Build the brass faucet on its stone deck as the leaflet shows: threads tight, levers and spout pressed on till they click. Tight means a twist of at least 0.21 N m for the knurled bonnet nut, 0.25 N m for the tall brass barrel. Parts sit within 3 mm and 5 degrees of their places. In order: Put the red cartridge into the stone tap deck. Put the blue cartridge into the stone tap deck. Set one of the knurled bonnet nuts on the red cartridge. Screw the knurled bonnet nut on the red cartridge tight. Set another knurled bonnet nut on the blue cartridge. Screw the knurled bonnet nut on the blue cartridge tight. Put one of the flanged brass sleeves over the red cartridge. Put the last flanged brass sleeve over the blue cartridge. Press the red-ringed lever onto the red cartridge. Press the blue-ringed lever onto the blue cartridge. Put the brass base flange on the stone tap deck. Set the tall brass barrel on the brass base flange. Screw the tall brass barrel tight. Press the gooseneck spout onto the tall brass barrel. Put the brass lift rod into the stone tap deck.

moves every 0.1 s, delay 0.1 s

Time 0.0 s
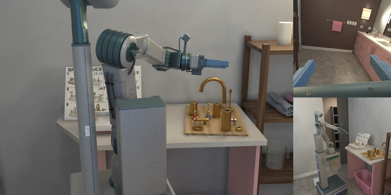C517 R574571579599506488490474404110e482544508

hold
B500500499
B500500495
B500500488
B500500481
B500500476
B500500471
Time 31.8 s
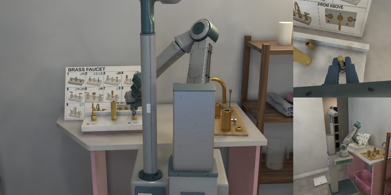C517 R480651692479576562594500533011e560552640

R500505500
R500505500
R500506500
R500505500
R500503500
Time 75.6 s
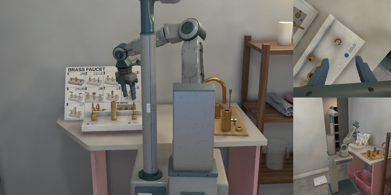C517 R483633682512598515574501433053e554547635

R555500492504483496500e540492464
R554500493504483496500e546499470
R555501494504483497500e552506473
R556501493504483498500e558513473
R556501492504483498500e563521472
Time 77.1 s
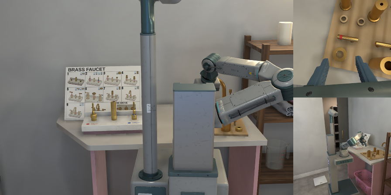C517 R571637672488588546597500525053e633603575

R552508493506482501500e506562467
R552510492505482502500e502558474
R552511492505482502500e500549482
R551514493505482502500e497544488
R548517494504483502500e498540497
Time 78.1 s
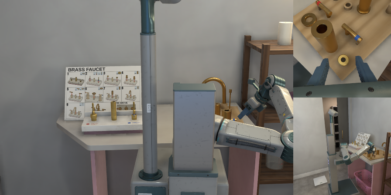C517 R612657669454578543568500573053e633648564

R498507502
hold
hold
R497508502500495500500e502495503
R495518503500490500500e502495504
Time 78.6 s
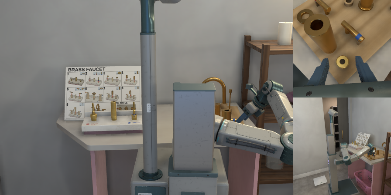C517 R611661670455579542568499574053e633647564

R494521505500492500500e501501504
R494519505e500505504
R495515504500499500500
R496511503
hold
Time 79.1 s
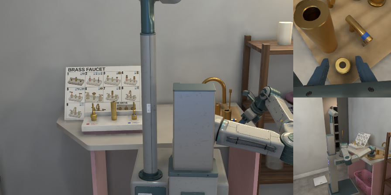C517 R608671672451579538560500580053e634649565

R499502500
hold
R500500500500500500460
R500500500500500500460
R500500500500500500460
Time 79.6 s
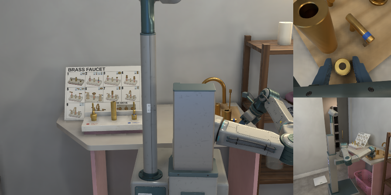C517 R608672672451579538560499580032e634649565

hold
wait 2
R505484496
R510467491
R512455488500501500500e502475495
R508450489500503500500e502473497
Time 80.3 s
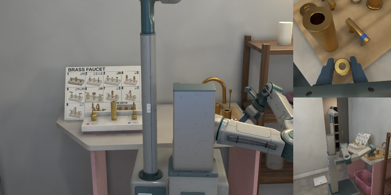C517 R611660669451579538561499579032e634642564

R495449493500504500500e502472498
R479452496500504501500
R464459501500503501500
R456467505500503500500
R451474508500504500500
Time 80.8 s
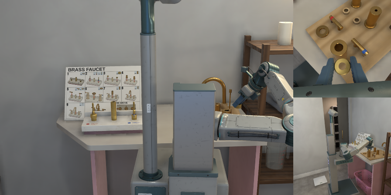C517 R599637668454579541566499575032e635626564

R448479509500504501500
R446483509500503501500e502476517
R446486510500503500500
R446489512500504500500
R446491512501504501500
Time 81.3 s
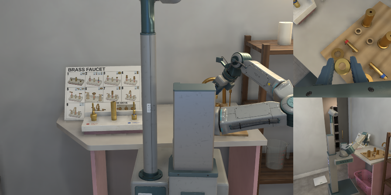C517 R571628672457579544571500570032e635610573

R446492512501504501500
R446493512500504501500
R445495512500504500500
R445496513501504500500
R445497513501504500500
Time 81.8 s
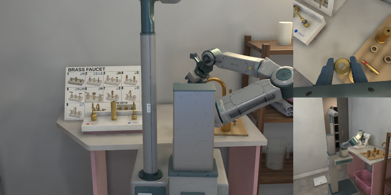C517 R541624678461579547576499565032e627586589

R445498513500503501500
R445500514500503501500
R446501514501504500500
R446502514501504500500
R445503514501504500500
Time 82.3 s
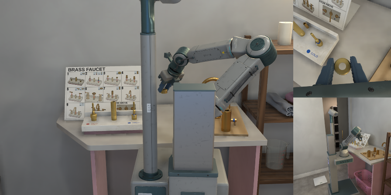C517 R512625684464579550580499559032e605560607

R446506515500504500500
R446508515501504500500
R449511514501504500500
R455514512501504500500
R469518509
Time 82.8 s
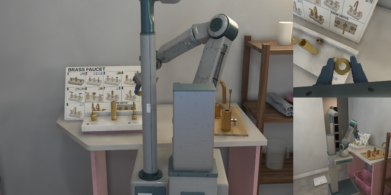C517 R484630690468579552584499554032e568543617

R484520506501502501500
R496513504
R500504502500500500500
R501500501
hold
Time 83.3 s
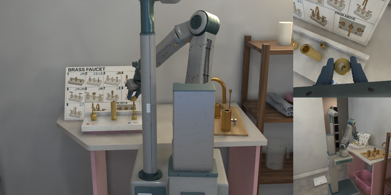C517 R480636692468579553585499552032e557541618

R500501500
R500509501
R501518502501500501500
R501526501e485502511
R501530500e497509524
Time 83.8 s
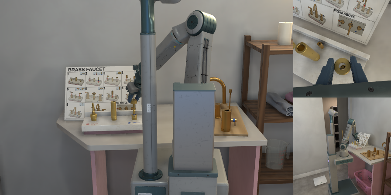C517 R480643692467578554585500553032e553541620

R502530501
R501525500
R500518499
R500512499
R500506500
